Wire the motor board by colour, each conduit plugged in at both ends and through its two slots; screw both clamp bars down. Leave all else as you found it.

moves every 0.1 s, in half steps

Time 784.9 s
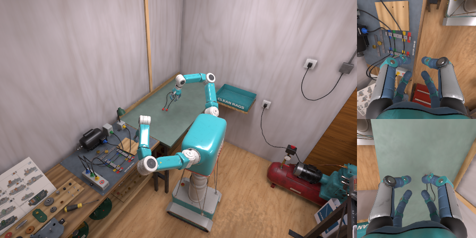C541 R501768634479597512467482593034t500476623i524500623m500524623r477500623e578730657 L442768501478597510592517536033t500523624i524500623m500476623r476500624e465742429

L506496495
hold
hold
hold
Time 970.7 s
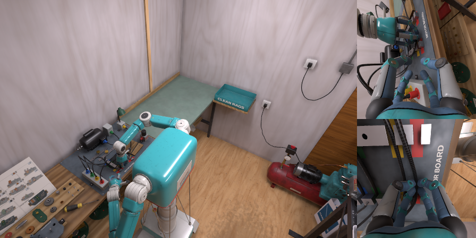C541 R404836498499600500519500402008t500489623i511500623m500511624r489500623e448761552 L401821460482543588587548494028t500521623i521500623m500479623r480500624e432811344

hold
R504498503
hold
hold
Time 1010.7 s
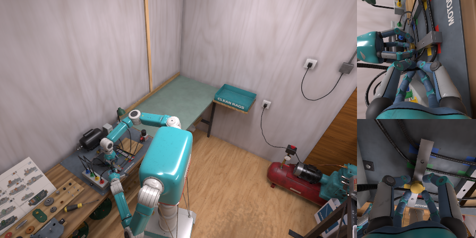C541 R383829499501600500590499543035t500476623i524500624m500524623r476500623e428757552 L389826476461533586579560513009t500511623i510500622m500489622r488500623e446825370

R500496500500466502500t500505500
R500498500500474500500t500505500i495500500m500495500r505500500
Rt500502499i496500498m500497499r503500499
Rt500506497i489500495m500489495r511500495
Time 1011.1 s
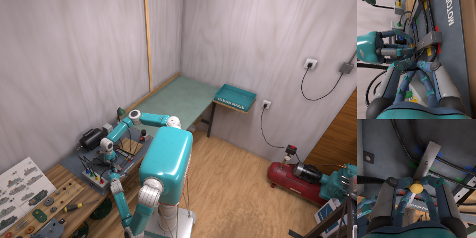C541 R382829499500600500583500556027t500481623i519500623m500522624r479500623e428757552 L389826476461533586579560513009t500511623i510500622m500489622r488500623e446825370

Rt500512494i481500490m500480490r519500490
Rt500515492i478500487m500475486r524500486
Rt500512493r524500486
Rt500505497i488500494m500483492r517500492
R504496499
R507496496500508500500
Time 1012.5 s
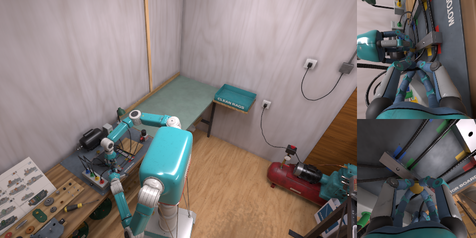C541 R383829499500600500583500444021t500485620i515500621m500519622r481500622e428758553 L389826477461533586579560513009t500511623i510500622m500489622r488500623e446825370

R498498490500604500500
R496500491498604500500
R496500493498604500500
R494500493498602502500
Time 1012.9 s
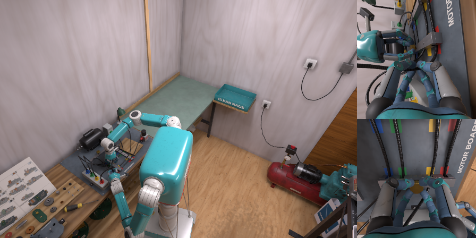C541 R384830499501600500519500402021t500485620i516500621m500519622r481500622e428760553 L389826477461533586579560513009t500511623i510500622m500489622r488500623e446825370

R493500493498602502500e497502495
R491500496498604500500
R491500496498604500500
R489500498500604502500i479501487r522501488
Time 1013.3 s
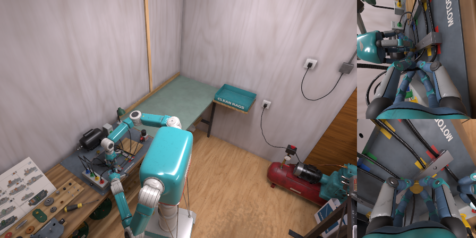C541 R384830499501600500437500422021t500484621i516500621m500519622r481500622e429760553 L389826476461533586579560513009t500511623i510500622m500489622r488500623e446825370

R490500500500604502500
R490500502500598502500e500504498
R490500502498562502500
R491500504
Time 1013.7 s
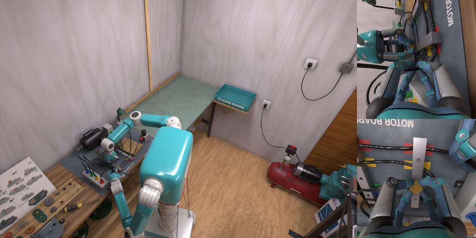C541 R384830498500600500403500475021t500484621i515500621m500519622r481500622e429761553 L389826476461533586579560513009t500511623i510500622m500489622r488500623e446825370

R491500504500506502500
hold
hold
R495500503t500508496i484500491m500483491r517500491
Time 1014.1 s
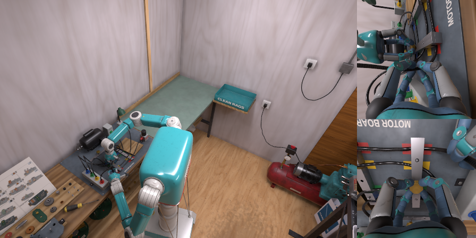C541 R384830498500600500403500477021t500484621i515500621m500519622r481500622e429761553 L389826476461533586579560513009t500511623i510500622m500489622r488500623e446825370

R498500500500498500500t500503499i494500498m500494498r506500498
R498494500500486500500t500499500i501500500m500501500r499500500
R498490502500468500500t500498500i502500500m500502500r498500500
R498490500500436502500t500497500i503500500m500503500r497500500
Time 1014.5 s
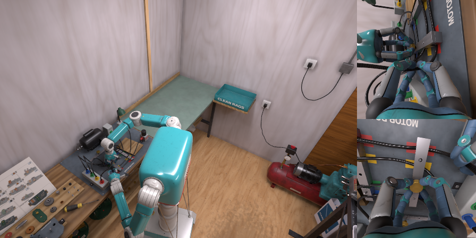C541 R384829498500600500408500460025t500482621i518500622m500521622r479500622e429761553 L389826477461533586579560513009t500511623i510500622m500489622r488500623e446825370

R500494500500408502500t500497500i502500500
R502498500500396500500i502500500m500502500r498500500e498490498
R502498500500394500500
R502496500500394500500t500497501i504500501m500502500r499500500
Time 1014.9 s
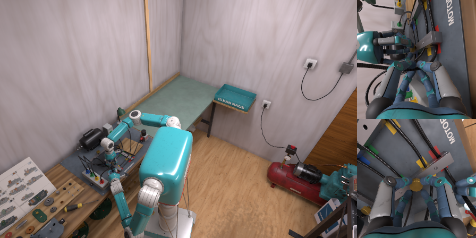C541 R384828498500600500463500407030t500479621i520500622m500523622r477500622e428759553 L389826476461533586579560513009t500511623i510500622m500489622r488500623e446825370

R502498500500394500500t500496501i505500501r498500500
R502498502500392502500i505500501m500502500
R502498500500394502500t500497501m500502501r498500501e498492498
R500498500502394500500
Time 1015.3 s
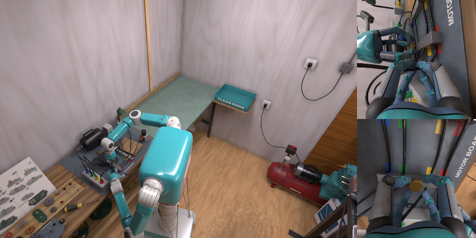C541 R384829498500600500542500409036t500475622i524500623m500525623r475500623e428759553 L389826477461533586579560513009t500511623i510500622m500489622r488500623e446825370

R500496500502394500500
R502496500500394500500
R502496500500394500500e500494500
R502498500500394502500
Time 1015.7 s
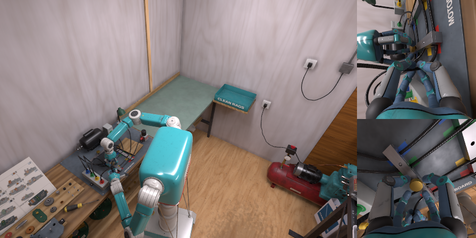C541 R384828499501600500595499467037t500475623i525500623m500526623r474500623e428758553 L389826477461533586579560513009t500511623i510500622m500489622r488500623e446825370

R500498500500394502500
R502498500500394500500
R502498500500398500500t500503501i497500501m500495500r505500500e500494500
R502502500500422500500t500504501i496500501m500494500
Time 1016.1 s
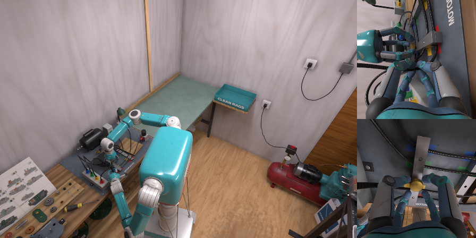C541 R383829499500600500591500542035t500476623i524500623m500524624r476500623e428757553 L389826477461533586579560513009t500511623i510500622m500489622r488500623e446825370

R500506500500460500500t500505500r506500500
R502506500500520500500t500505500i494500500m500495500r505500500
R502500500500574500500t500506498i492500497m500492497r508500497
R502498500500598500500t500503500i497500500m500497500r503500500
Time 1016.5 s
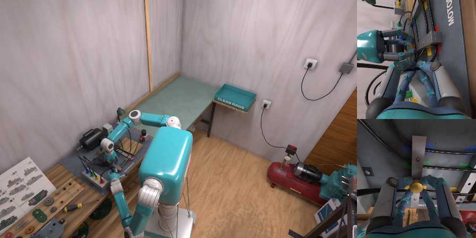C541 R383830499501600500598499517024t500481623i519500623m500519623r481500623e428758552 L389826476461533586579560513009t500511623i510500622m500489622r488500623e446825370

R502498500500602500500t500505498i492500497m500492497r508500497e500500500
R502496500500602500500t500509496i487500494m500487494r514500494
R502498500500602500500t500510495i485500493m500485493r515500493
R502498500500604500500t500508496i489500494m500489494r512500494
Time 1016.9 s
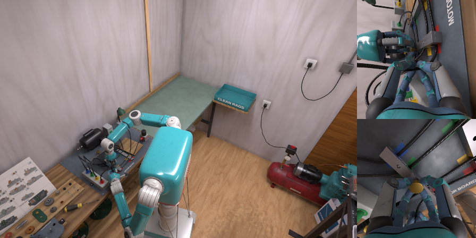C541 R384830499500600500583500444022t500482623i518500623m500518623r482500623e428759553 L389826477461533586579560513009t500511623i510500622m500489622r488500623e446825370

R502496500500604500500t500506497i491500496m500491496r510500495e500502500
R502496500500602500500t500505498i493500497m500493497r508500497
R502496500500602500500t500506497r509500496
R502496500500604500500t500507497i491500496m500491496r510500496
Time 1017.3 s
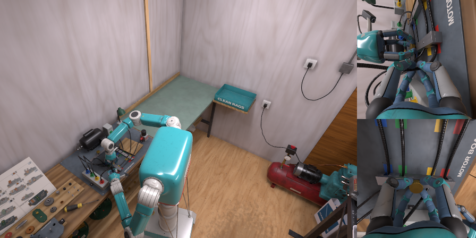C541 R384830499500600500519500402023t500481623i518500623m500518623r481500623e428760553 L389826476461533586579560513009t500511623i510500622m500489622r488500623e446825370

R502496500498604500500m500490496r511500495e500500502
R502496500498602500500i490500496
R502496500500602498500
R502496498500604498500
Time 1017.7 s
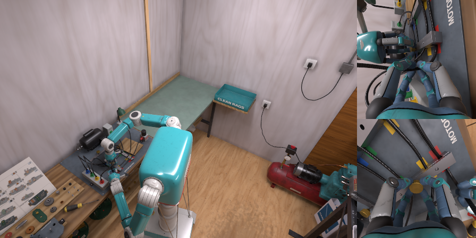C541 R384830498500600500453500412023t500482623i518500623m500518623r481500623e429761553 L389826476461533586579560513009t500511623i510500622m500489622r488500623e446825370

R502496498500604500500
R502496500500602500500e503502504
R502496500498594500500
R502496498500560500500
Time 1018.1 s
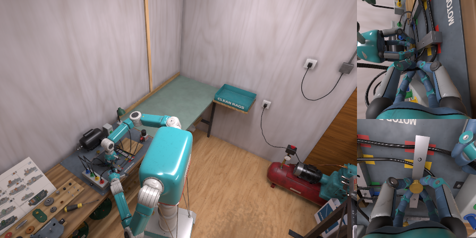C541 R383830498500600500404500473023t500482623i518500623m500518623r482500623e429762553 L389826477461533586579560513009t500511623i510500622m500489622r488500623e446825370

hold
Rt500506497i491500496m500491496r510500496
hold
Rt500505498i493500497m500493497r508500497
Rt500502499i498500499m500497499r503500499
R502496500500498500500t500499500i501500500m500501500r499500500
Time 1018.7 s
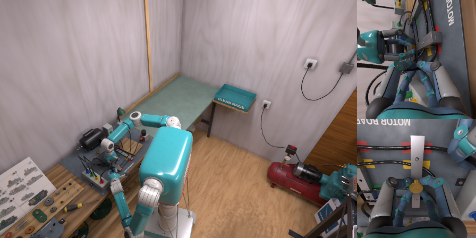C541 R383830498500600500403500477024t500481623i518500623m500518623r481500623e429762553 L389826477461533586579560513009t500511623i510500622m500489622r488500623e446825370

R502492500500486500500t500498500i502500500m500502500r498500500
R502488500500468500500t500497500i503500500m500503500r497500500
R502488500500436500500t500496500i504500500m500504500r496500500
R502494500500410500500t500495500i506500500m500506500r495500500e500492502
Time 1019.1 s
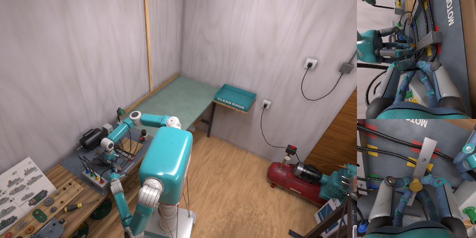C541 R383828498500600500417500444031t500477623i522500623m500522623r477500624e429761553 L389826477461533586579560513009t500511623i510500622m500489622r488500623e446825370

R502498502500398500500
R502498502500394502500
R502498500500394502500e498494498
R502498500500394500500
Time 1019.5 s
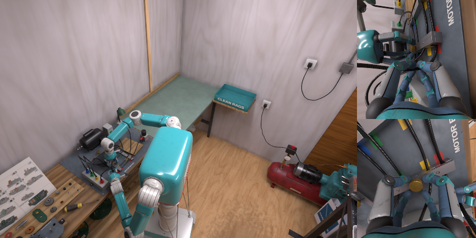C541 R384829498500600500473500404038t500474623i525500623m500526623r474500624e429760553 L389826477461533586579560513009t500511623i510500622m500489622r488500623e446825370

R500496500500394500500
R500496500500394502500e498492498
R502498500500394502500
R502498500502394500500
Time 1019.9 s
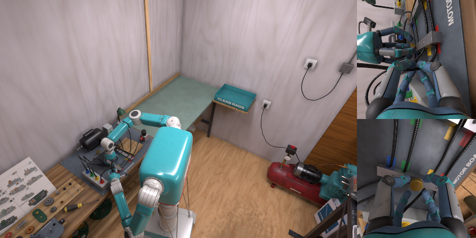C541 R384829498500600500559499419038t500474623i526500623m500526623r474500624e428758553 L389826476461533586579560513009t500511623i510500622m500489622r488500623e446826370

R502498500502394500500
R500496500500394502500e497492496
R502496500500392502500
R502498500500392500500
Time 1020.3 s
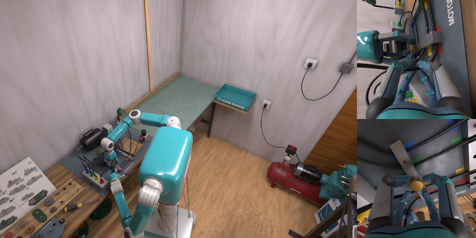C541 R383829499500600500597500477038t500474623i526500623m500526623r474500624e428757553 L389826477461533586579560513009t500511623i510500622m500489622r488500623e446825370

R502498500500394500500
R500498500500400500500t500504500i496500500m500496500r505500500
R500502500500424500500t500505500i495500500m500495500r506500500
R502508498500458500500i495500500m500495500e500496498
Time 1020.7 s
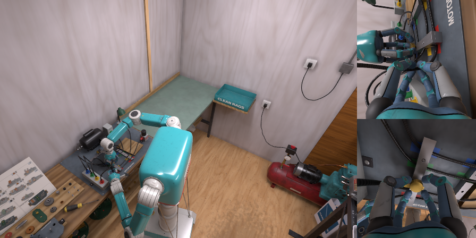C541 R383830499501600500587499549031t500478623i523500623m500523623r478500624e428758552 L389826477461533586579560513009t500511623i510500622m500489622r488500623e446825370

R502506500500518500500t500505500i495500500m500495500r505500499e500496500
R502498500500574500500t500503499i496500498m500496498r505500498
R502496500500598500500t500508496i488500494m500487494r513500494
R502498500500602500500t500513493i480500489m500480489r521500489
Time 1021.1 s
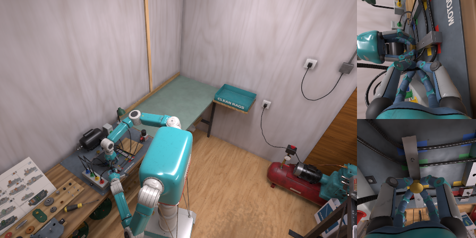C541 R383830499501600500600499498023t500482622i518500622m500518622r482500622e428758552 L389826476461533586579560513009t500511623i510500622m500489622r488500623e446825370

R502498500500602500500t500514493i479500489m500479489r522500488
R502496500500602500500i480500490
R502496500500604500500t500514493e500500500
R502496500500604500500r522500488
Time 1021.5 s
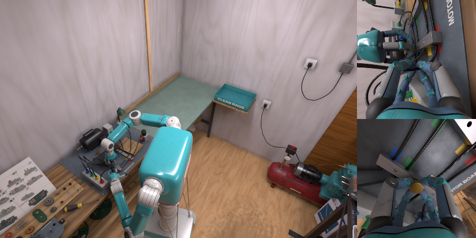C541 R383830499500600500570500428021t500482622i518500622m500517622r482500622e428759553 L389826477461533586579560513009t500511623i510500622m500489622r488500623e446825370

R502496500500602500500i479500489m500480489
R502496500500602500500t500514493m500479489
R502496500500604500500t500515492i478500488r523500486e500502500
R502496500500602500500m500478488r524500486
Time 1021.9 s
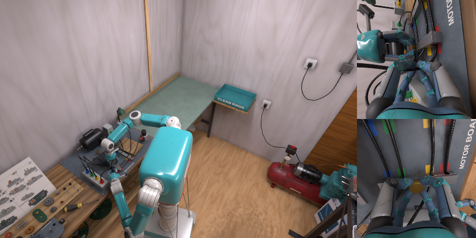C541 R383830499500600500509500400021t500482622i517500622m500517622r482500622e428760553 L389826477461533586579560513009t500511623i510500622m500489622r488500623e446825370

R502496500498602498500
R502496500498602500500
R502496500500602500500e500502500
R502496498500602498500
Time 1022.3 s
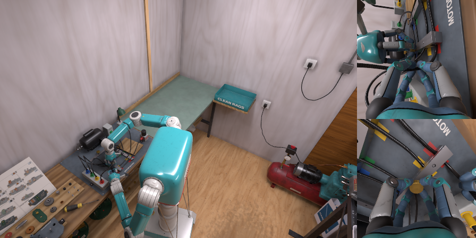C541 R383830499500600500430500429021t500482622i517500622m500517622r483500622e429762553 L389826476461533586579560513009t500511623i510500622m500489622r488500623e446825370

R502496498500604500500
R502496498500596500500
R502496498500560500500
hold
